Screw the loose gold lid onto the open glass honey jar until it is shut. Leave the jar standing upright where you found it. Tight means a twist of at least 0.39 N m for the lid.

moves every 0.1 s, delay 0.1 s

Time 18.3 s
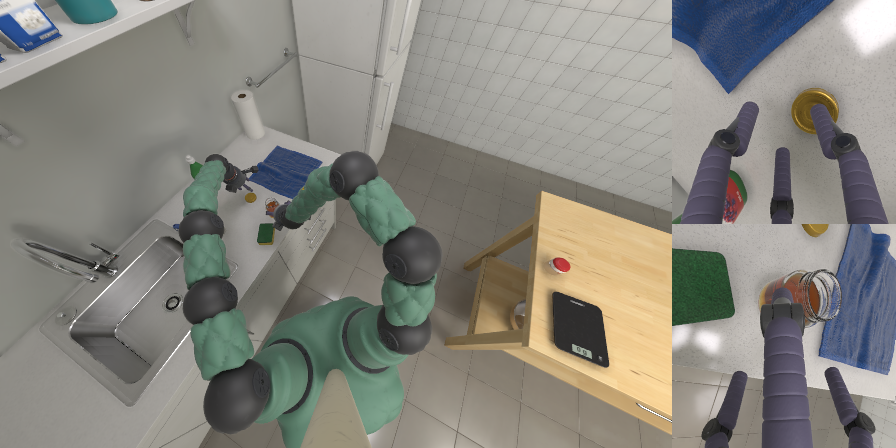C562 R438710375458573554459432560085e509592321 L393714415504593536580519443050e414631311

R498502503503495500500
hold
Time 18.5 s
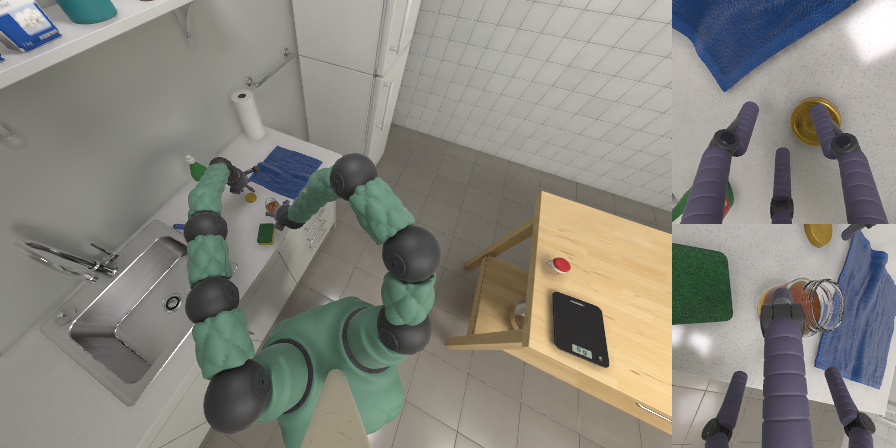C562 R437711376456571554455430555085e509595322 L394717416502593537584519449050e415634312

hold
hold
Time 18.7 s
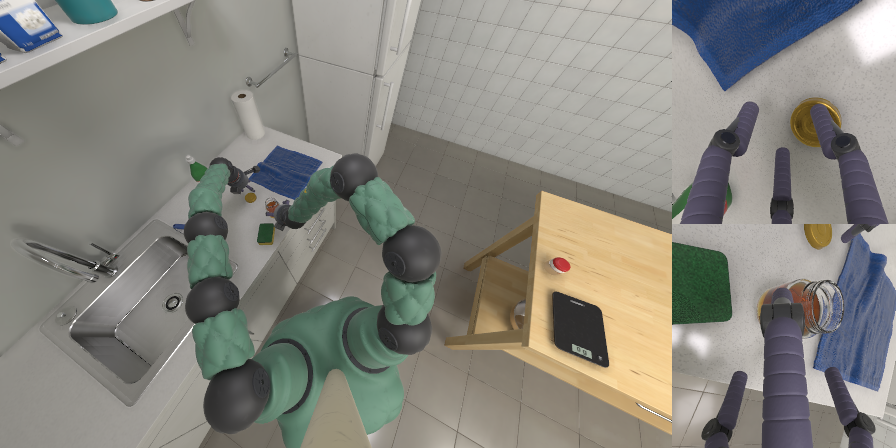C562 R437712376455571554455430555085e509595323 L394717416501593537585519450050e415634312

hold
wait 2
R501496499 L502496496
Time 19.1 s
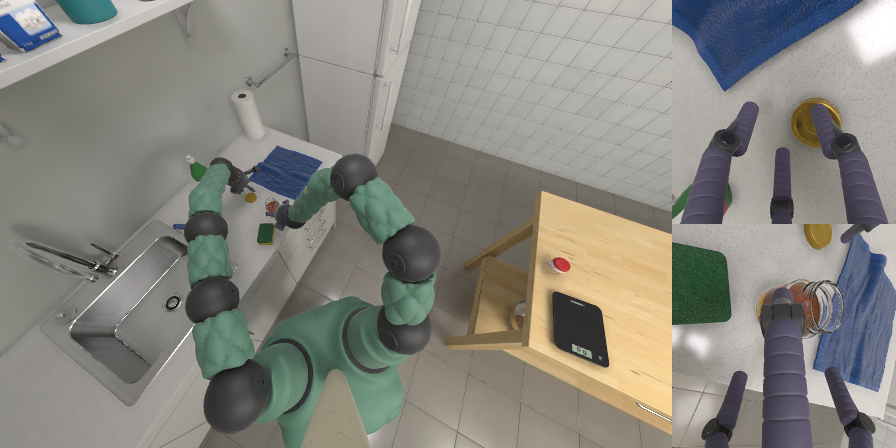C562 R437712376455571554455430555085e509595323 L394717416501593537585519450050e415634312

hold
R501496499 L502496496
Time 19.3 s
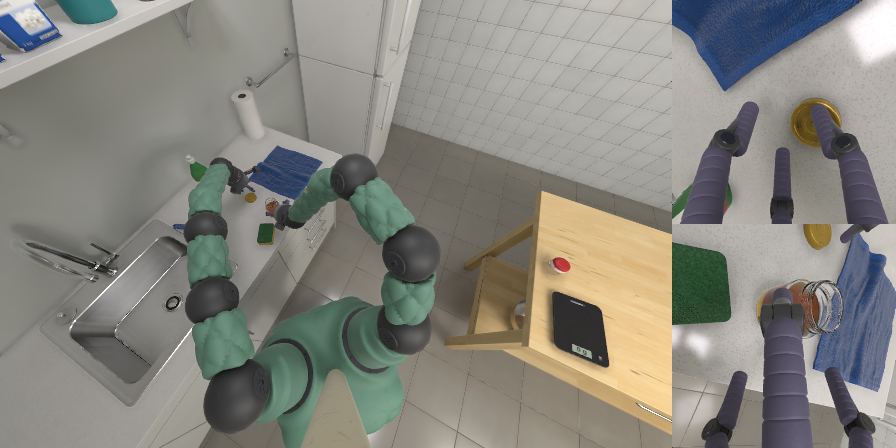C562 R437711376455571554455430555085e509595323 L394717416501593538585519450050e415634312

hold
hold
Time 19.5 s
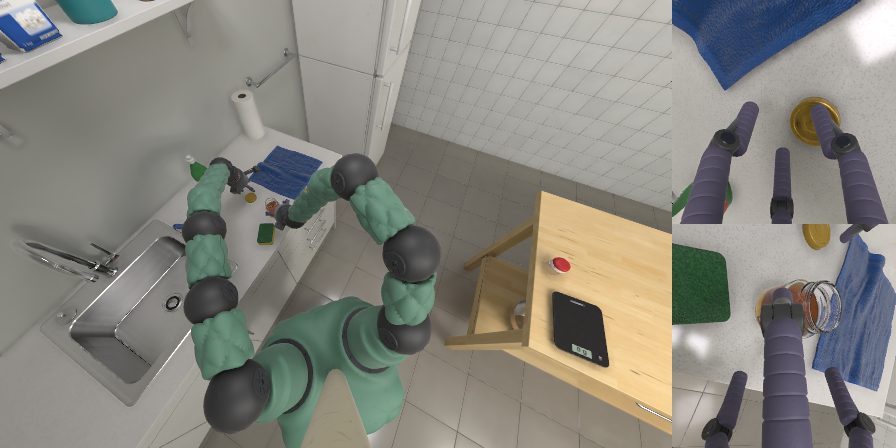C562 R437711376455571554455430555085e510595323 L394716415501593538585519450050e415632312

hold
R499503503 L501504505504500500500
R496508506501500500500 L501511512508500499500
